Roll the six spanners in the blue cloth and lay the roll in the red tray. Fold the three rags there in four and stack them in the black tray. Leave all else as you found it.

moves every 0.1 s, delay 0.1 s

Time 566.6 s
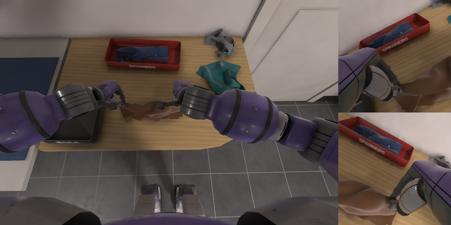C566 R502635328482598497503503600000t515539623i516554625m506545563r490543556e580583276 L454635328517598496497496400000t517460624i519446625m507455563r490457555e387566261 E500566

R500513515498500500500e494498509 L500514514498500500500e508504513
R500513514498500500500 L500513514498500500500e508504513
R500514514498500500500 L500513515498500500500
R500514514498500500500 L501514514498500500500
R501513515498500500500 L500513514498500500500
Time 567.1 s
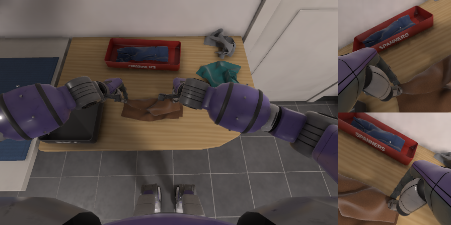C566 R502643336483598493503508600000t515539623i516554625m506545563r490543556e577582279 L454643336517598491497492400000t517460624i519446625m507455563r490457555e392569267 E500566

R500513515498500500500 L500513514498500500500
R500513515498500500500 L500513516498500500500
R500512515498500500500 L500513516498500500500
R501511516498500500500 L500511515498500500500
R500511515498500501500 L500511515498500500500
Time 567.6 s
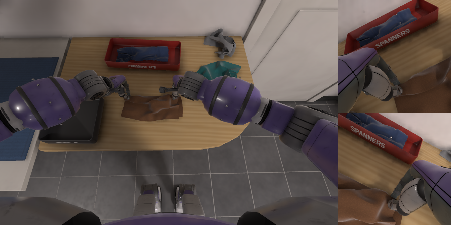C566 R503650344483598488503512599000t515539623i516554625m506545563r490543556e571582283 L454650344518598487497488401000t517460624i519446625m507455563r490457555e398572273 E500566

R500509512 L499509512
R500507509499500500500 L500506509499500500500
R500503505 L500504504
L500503501
R500500500
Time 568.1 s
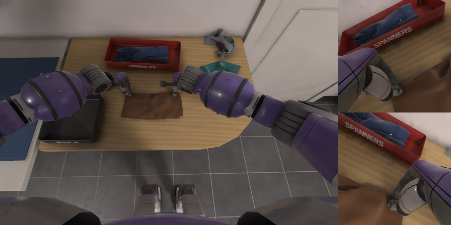C566 R503653348482597486503514599000t515539623i516554625m506545563r490543556e568582285 L454653348517597485496486401000t517460624i519446625m507455563r490457555e401573276 E500566

hold
hold
hold
R500500502t501504499i501497499m500499501r500499501 L499500502t500488495i500512495m500500501r500500501
R500500504t501494501i500507501m500499505r500498504 L500500504t499501499i498499499m500501505r500501505
R500499505t500483501i498517501m500497506r500499505 L500499505t499516500i497484500m500502508r500502508
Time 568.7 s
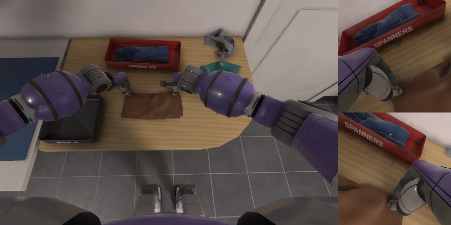C566 R502653349482597487503514599000t515538624i517556625m506544565r490542558e568582286 L454653349517597486497486401000t516460624i517445625m507456565r490458557e401573277 E500566

R500499505t500480501i498520501m500500506r500499506 L500499505t499522501i498479501m500501506r500500507
R500499505m500501504r500499505 L500499505t499519501i498482501r500501505
R500499505m500501504r500499504 L501500505i499492500m500500502r500501503
R500499505m500500502 L501499505t500503500m500500504
R500498504m500500502 L500498504
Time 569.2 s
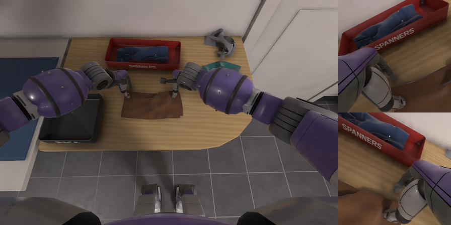C566 R503652351482597487503514599026t515519624i515575626m506544573r490540566e567581287 L454652351517597485497486401026t515482625i515424625m507457572r490460566e403573279 E500566

R500492503e502495505 L499492504
R500486503 L500486503
R500483501501496499500 L501483502501504501500
R499483499502491498500 L502483500502509501500
R499486495503487497500 L503486500502513501500
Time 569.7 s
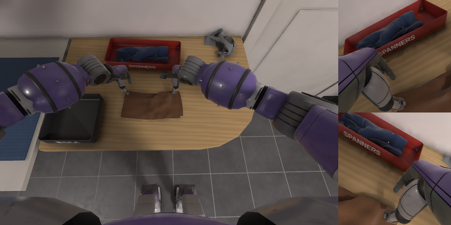C566 R502646352485598487497512599026t515518625i515576626m506544574r490540566e570578289 L454646353516598486491487401027t515482625i515424625m507457574r490460566e400570279 E500566

R498489491503484497500 L505489500503515501500
R498491487503483496500 L507491499503517501500
R498493485504482496500 L508493498503518501500
R498496486504482497500 L508495498503518500500e498490507
R498498487503482497500 L508497498503518500500e499490508
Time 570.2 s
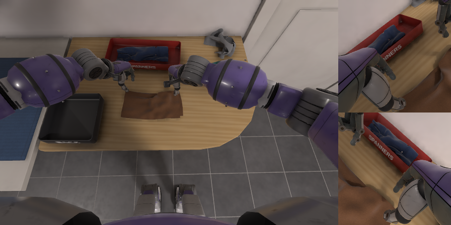C566 R502641346495600491464506593026t515518625i515576626m506544574r490540566e576575289 L458641352509599488458493409027t515482625i515424625m507457574r490460566e398565282 E500566

R497498488503482497500 L507498499502517500500
R495499488503482498500 L508499498502517500500
R494499488503482498500e507491505 L508499498502517500500
R494499488503482498500 L508499498502517500500
R492499489503482499500 L508499497502517500500
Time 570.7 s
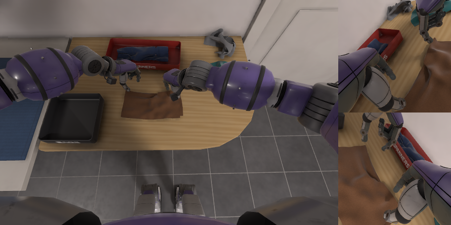C566 R499641339502600497436503577026t515518625i515576626m506544574r490540566e579571291 L462640351506599490432496426027t515482625i515424625m507457574r490460566e399562286 E500566

R491499489503482499500 L508499498502517500500
R490499489503482498500 L508500497501518500500
R490500489503482498500 L509500497501518500500
R489500489503482499500 L510499497502517500500
R489500489503482499500 L510500497502517500500
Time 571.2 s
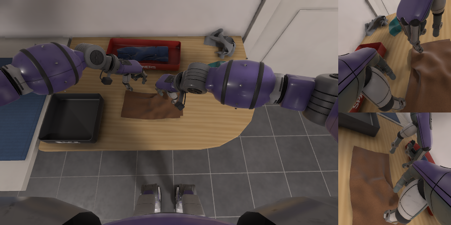C566 R494640334504600504416502554026t515518625i515576626m506544574r490540566e579568294 L466640350503600491414498448027t515482625i515424625m507457574r490460566e403563289 E500566

R488500490503482499500 L512500497502517500500
R487502490503482499500 L512501497502517500500
R485503490503482500500 L514503496501518500500
R482504489502481500500e486490514 L515504495501518499500
R481504489502481500500e482489516 L516504495501517499500
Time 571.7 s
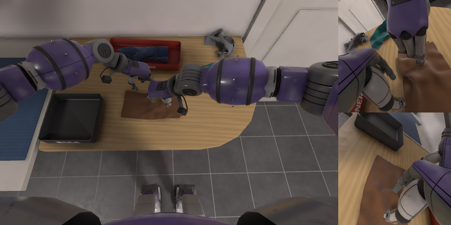C566 R486642328503599511402501520026t515518625i515576626m506544574r490540566e574564299 L474641347501600494402500481027t515482625i515424625m507457574r490460566e410565293 E500566

R481504490502482500500 L516505495502517500500
R484505492502486500500 L514505496501514500500
R488503495501490500500 L510503497501510500500
R493502497501494500500 L506501498
hold
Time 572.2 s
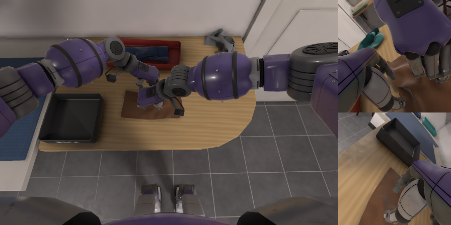C566 R479643326500599514400500500026t515518625i515576626m506544574r490540566e567561304 L479643346500600496400500500027t515482625i515424625m507457574r490460566e416567295 E500566

hold
hold
R500506500 L499507500499501500500
R500512500499501500500 L499513499
R499514499 L500515498
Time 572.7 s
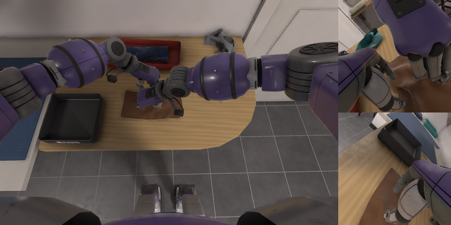C566 R479646325500599514400500501026t515518625i515576626m506544574r490540566e566562304 L479646345500600495400500501027t515482625i515424625m507457574r490460566e418568295 E500566

R499513500500501501500 L500514498
R499514500 L500515498500501499500e508504501
R499514500 L500514499
R499508500 L500508500
hold
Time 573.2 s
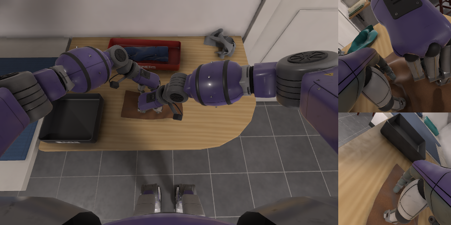C566 R478652325500599514400499502026t515518625i515576626m506544574r490540566e563565302 L479653345501600495400501502027t515482625i515424625m507457574r490460566e422571295 E500566

hold
L500501500
R500502500 L500502500
R500503501 L500503500
R500504501 L500504500
R500504501 L500504500
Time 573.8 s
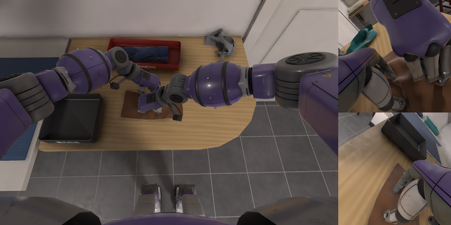C566 R479653326500599514400499502026t515518625i515576626m506544574r490540566e562566302 L479654345501600495400501502027t515482625i515424625m507457574r490460566e423571295 E500566

R500504500 L500504499
R500504500 Lt500499500
hold
Li500501500
Lt500498500
hold
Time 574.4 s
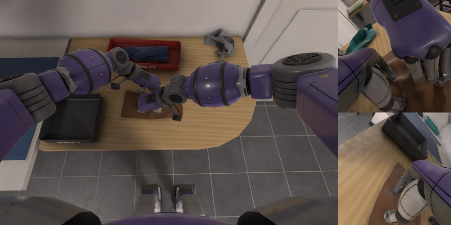C566 R478654326500599514400500502027t514517624i515575626m506544574r490540566e562566303 L479654345501600495400501502027t515483624i515425625m507457574r490460566e423571296 E500566

Rt501502500
L500504500499500501500
R501503501500500499500 L500503500t500497500
Ri501500500 L499503499500500501500
Rt501502500i501500499 Li501499501
hold
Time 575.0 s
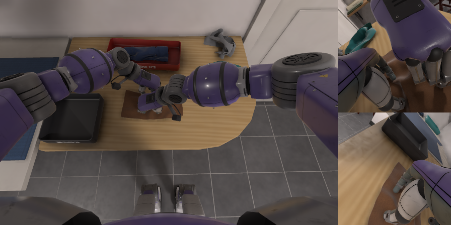C566 R478654326501599514400500502026t515518624i515575625m506544574r490540566e562566303 L479654345499600495400499501025t515481625i515425626m507457574r490460566e423571296 E500566

Ri500501500 Lt501498500
Rt501502500
hold
Rt501504500i500499500 Lt500496500i500504500
Rt500509500i500493500 Lt500491500i500510500
Rt500512500i500489500 L499504499t500488500i500513500
Rt500512500i500489500 Lt500494500i500509500
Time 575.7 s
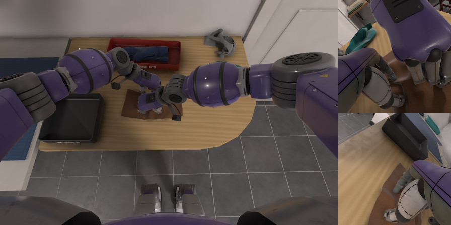C566 R478654326501599514400501502018t514523625i515570625m506544574r490540566e562566303 L479654345500600495400500501014t515473625i515431626m507457574r490460566e423571296 E500566

Ri500492500 Lt501486496i502516495m500500499r500500499
R500504500t502514497i502488497m500500499r500500499 Lt503473490i505528489m500500497r500500497
Rt504526490i504476490m500500497r500500497 Lt504467485i507532484
Rt505533485i506470485 Lt503475488i503524488m500500497r500500497
Rm500500497r500500497 L500502500i502524487m500500497r500500497
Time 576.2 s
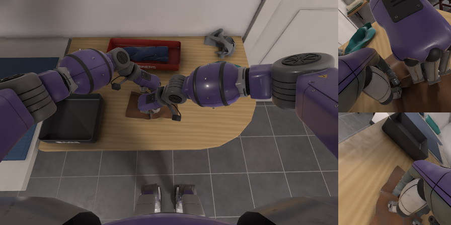C566 R478654326501599514400500502000t515538622i517554622m507544571r490540563e561566303 L479654345499600494400499501000t515461622i517445623m507457570r490460562e423571296 E500566

Ri504477488m500500497r500500497 L499503500t504474487i505525487m500500497
R501503500t504527487i505477488m500500497 Lt504474488m500500497r500500497
R501504500i504476488m500500497r500501497 L499504500t503476489i504524488m500500497
Rt504526488i504477488m500500497 Lt503479491i504521490m500500497r500499497
Rt504523490i504479490m500500497r500501497 Lt502482493i503518493m500500497
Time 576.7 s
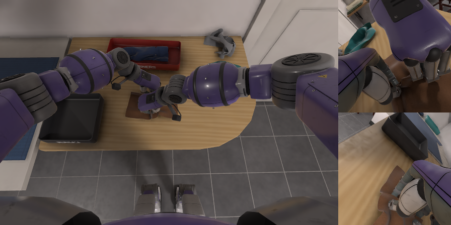C566 R478654326500599514400500502000t515539622i517554623m507544567r490541559e561566303 L479654345499600495400500501000t515461622i517445623m507457566r490459558e423572296 E500566

Rt503520492i503482492m500500497 Lt502485495i502515494r500499498
Rt502517494i502485494m500500497r500501498 L499504499t501487496i501513495m500499498r500499499
Rt502515495i502488495m500501498 L499504499t500491497i500509497
Rt502511497i502491497m500501498r500501499 Lt501494499i501505499m500499499r499499499
R501504500t502508498i501494499 Lt501497499i501503499
Rt501506498i500496499 L499504500t501498500i500501500m500500501r500500501
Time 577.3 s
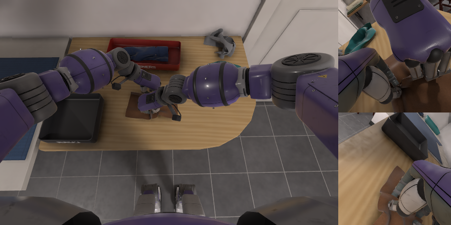C566 R478654326500599514400500502000t515538623i517554624m507545562r490543556e561566303 L479654345499600495400500501000t515462623i517445624m507455563r489457556e423571296 E500566

R500504500t501504499i500498500m500500501 Lt500499500m500500502r500501502
Rt501503500i500499500m500499502r500500501 L500503500i499500500m500500504r500501503
Rt501502500i500501500m500499503r500499502 Lt500500501i499499500m500501504r500501504
Rt501502500m500499504r500499504 Lm500501504
R501503500t501501500i500501501m500499504r500499504 Lt500501500i500498501m499500503r500501503
R500503500i500501501m500500504r500499503 L500504500i500499501m499500503r500501503
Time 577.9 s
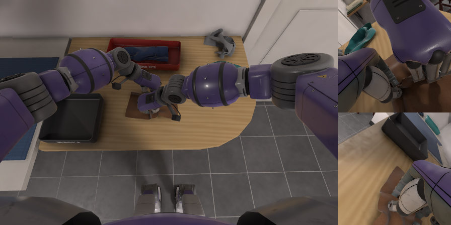C566 R478654326500599514400500502000t514537624i516555624m507544567r490542560e561566303 L480654345499600495400499501000t515462624i516444624m507456569r490459561e423571296 E500566

Rt501500500i500501501r500499503
Rm499500503 Lm500500502
R501504500r500500502 Lr500500501
Rm500500502
Rr500500501 Lm500500501
Rt501503500i500501500m500500501 Lt500498500i500499500r500500501
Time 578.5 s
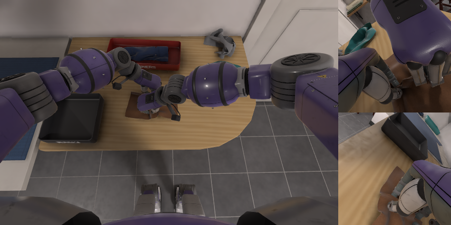C566 R478654326500599514400500502000t514536624i517554625m506544572r490541564e561566303 L480654345499600495400499501000t515463624i517446624m506456572r490460564e423571296 E500566

R501503500t501508498i500496498 L499503499t500493498i500504498m500500499r501500500
Rt502514496i501490496m500500497r500500498 Lt501487496i501510496m500500497r500499497
Rt502516494i502486495r500500497 L499502500t501484495i502513495r500500497
R501502500t503516494m500500497 Lm500500497r500500497
Rm500500497r500500497 Lm500500497r500500497
Rt503517494m500500497 Lt502485494i503514494m500500497
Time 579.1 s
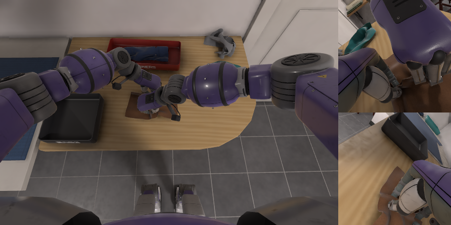C566 R478654326500599514400500502000t514538624i516554625m506544569r490541561e561566303 L480654345499600495400499501000t515462624i516446624m506456569r490459561e423571296 E500566

Ri503486494m500500497r500501497 Lm500500497r500499497
Rm500500497 Lm500500497
Rm500500497r500501498 L500502499m500500497r500499498
Rm500501498r500501498 Lm500499498
Rm500501498 Lm500499498r500499499
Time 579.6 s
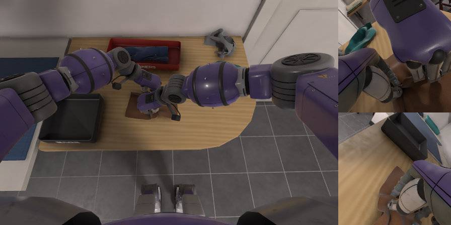C566 R478654326500599514400500502000t515538624i518553625m506545563r490543556e561566302 L480654345499600495400499501000t516462624i518446624m506455563r490458556e423571296 E500566

Rr500501499 Lr500499499
hold
R501501499 L499500499
R502496499 L499495499
R503490500 L498489500
R502483500499499500500 L498482501500499499500
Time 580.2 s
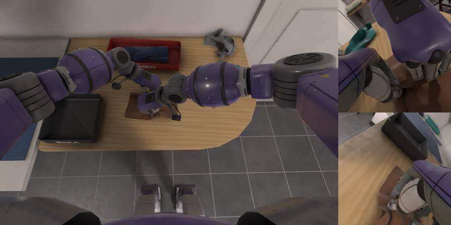C566 R478652326501599514400500502000t515538624i519553625m506545562r490543556e563565303 L479652344499600495400499501000t516462624i518446624m506455562r490457556e421570295 E500566

R501479499 L498479500
R501478500 L497479499
R501479499 L498478499
R500478499 L499477499
R499478498 L499478499
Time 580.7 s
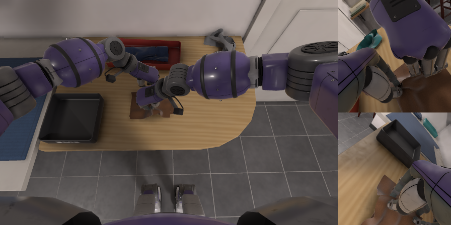C566 R479639325500599513400500501000t515538624i519553625m506545562r490543556e567560305 L478639344500600495400500501000t516462624i518446624m506455562r490457556e414566295 E500566

R498478498 L498479498
R498479497 L499479497e489488501
R498480497 L498480497
R497479497 L497479496
R495479495 L495479495
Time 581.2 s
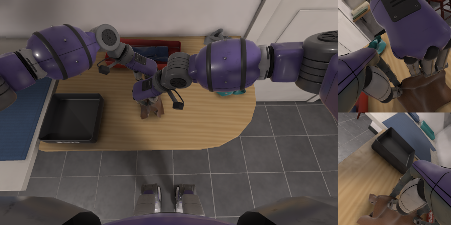C566 R478628324500599513400500501000t515538624i519553625m506545562r490543556e570555306 L477628343500600495400500501000t516462624i518446624m506455562r490457556e408560295 E500566

R493479493 L494480494
R491480492 L492480492
R489482491e495492505 L489482491
R488484490 L488483491
R486486490 L487486491
